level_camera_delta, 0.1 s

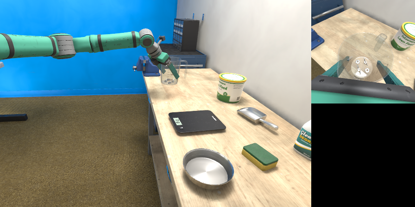R 96 335 1086, 51 77 39, 61 0 -79, 110. Camera 454, 1 44 90, 100 -3 0

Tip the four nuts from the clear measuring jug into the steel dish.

R501494471500501500490
